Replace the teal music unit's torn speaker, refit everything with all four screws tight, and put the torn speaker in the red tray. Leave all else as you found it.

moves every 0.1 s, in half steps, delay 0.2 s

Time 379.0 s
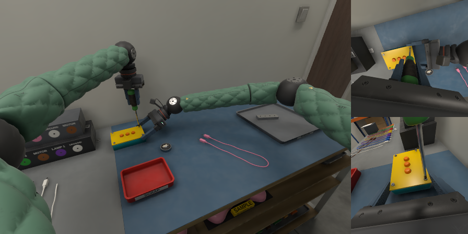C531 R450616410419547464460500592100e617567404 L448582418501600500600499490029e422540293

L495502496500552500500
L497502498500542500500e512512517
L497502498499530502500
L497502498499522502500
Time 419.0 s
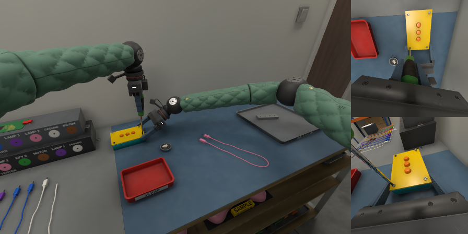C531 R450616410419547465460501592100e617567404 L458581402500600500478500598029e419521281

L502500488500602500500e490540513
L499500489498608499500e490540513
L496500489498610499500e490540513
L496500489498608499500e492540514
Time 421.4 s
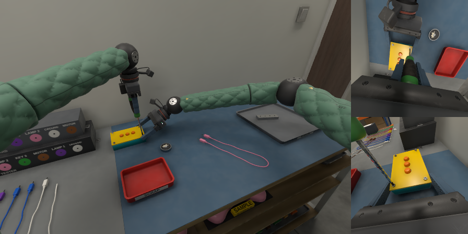C531 R450616410419547465460501592100e617567404 L454582401500600501533500405029e412539281

L499500502498560499500
L500500500500562500500
L502500501500562500500e509518517
L500500500500558500500
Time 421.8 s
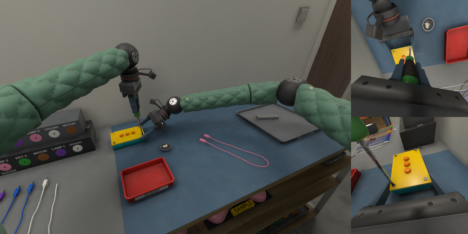C531 R450616410419547465460501592100e617567404 L454582402500600500491500400029e413541282

L501500498500544500500
L501500498500530500500
L500502497498524499500
L500502497498522499500
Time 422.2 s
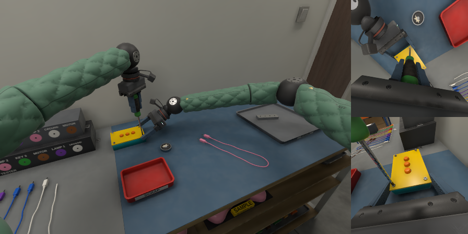C531 R450616410419547465461501592100e617567404 L454582403500600500455500411029e413542283

L500502497500522500500
L501502498500522500500e509510517
L501502498498522499500
L501502498498522499500
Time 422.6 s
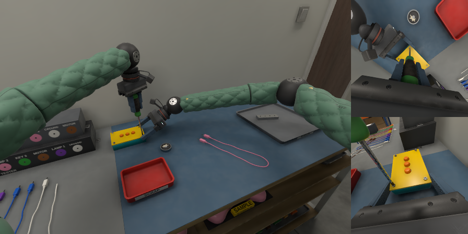C531 R450616410419547465461501592100e617567404 L454582403500600501442500419029e413543284

L500502497500522500500
L500502497500522500500
L500502497500522500500
L501502498500522500500
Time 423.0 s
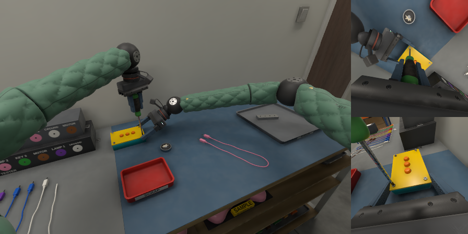C531 R450616410419547465461501592100e617567404 L455582403500600500432500426029e413543284

L501502498500522500500
L501502498500522500500
L501502498500522500500e509508515
L502500497500522500500
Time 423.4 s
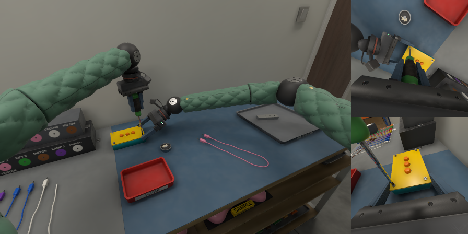C531 R450616410419547465461501592100e617567404 L455582403500600501422500437029e413544284

L502500497500522500500
R500496497500500500500 L500496497500494500500
hold
hold
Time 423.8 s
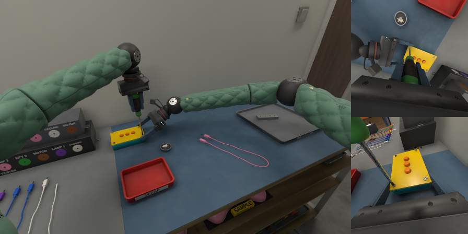C531 R450616410419547465461501592100e617567404 L455582403500600501413500450029e413544284

hold
hold
L500494497500492500500
L498492496500482500500
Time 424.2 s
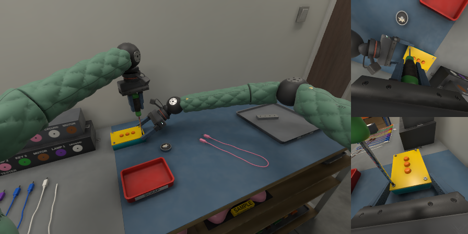C531 R450616410419547465461501592100e617566404 L455582403500600500417500444029e413544284

L498488496500468500500
L497486495500454500500e508498509
L495478493500428500500e508490506
L493472492500402500500e508484503
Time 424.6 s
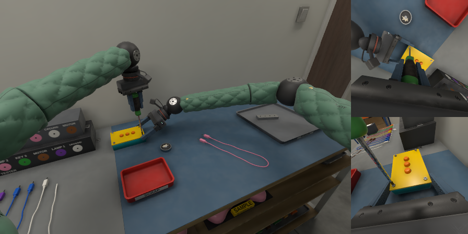C531 R450616410419547465461501592100e617566404 L455580403500600500427500431029e413543284

L489476491500386500500e506486502
L485488490500384500500e504492501
L476496491500384500500e502498501
L471496495500386500500e501498498
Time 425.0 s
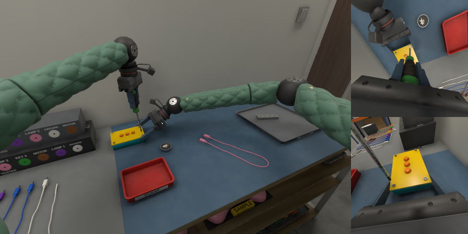C531 R450616410419547465461501592100e617566404 L453577402500600500489500401029e413539283

L467496497500384500500e503494500
L467498497500384500500e503498502
L464496500502386501500e505498507
L460496502502384501500e505498507
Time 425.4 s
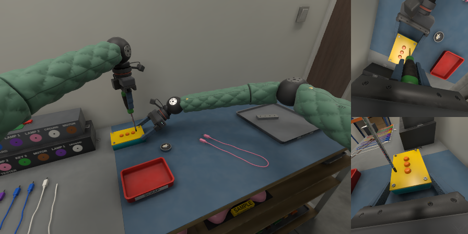C531 R450616410419547465461501592100e617567404 L447577401500600500565500424029e412536280

L459494503500384500500e508498509
L459496503500386500500e510498513
L459498506500386500500e510502513
L458496508502384501500e512500517
